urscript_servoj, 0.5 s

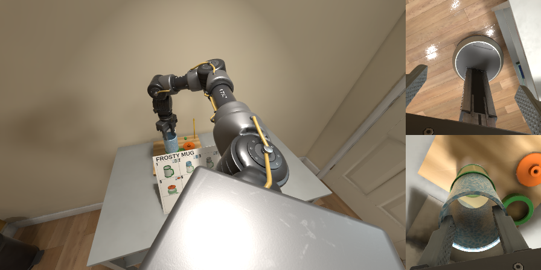R joints 107 64 -122 85 -74 8 116, 487 -562 240, 0 -1 -100, -10 -99 1, 47. L joints 137 24 -90 124 -79 46 -165, 362 137 536, 0 0 -100, 0 -100 0, 110. Torso joints 857. Base. Head -67 40. Camera 83 -78 763, 30 -70 -65, -92 -39 0
servoj([1.8664, 1.1105, -2.1268, 1.4758, -1.2938, 0.1444, 2.0262]) # right
rq_move(146) # right
servoj([2.3893, 0.4164, -1.5692, 2.1619, -1.3872, 0.8028, -2.8864]) # left
rq_move(0) # left
set_torso([0.857])
set_base([0.000, 0.000, 0.0000])
set_head([-1.1697, 0.7028])

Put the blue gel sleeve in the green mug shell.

servoj([1.6695, 1.0680, -2.1700, 1.4052, -1.0703, 0.1152, 2.0308]) # right
rq_move(137) # right
servoj([2.3910, 0.4186, -1.5684, 2.1631, -1.3877, 0.8047, -2.8870]) # left
set_base([0.000, 0.000, 0.0001])
set_head([-1.1668, 0.7022])
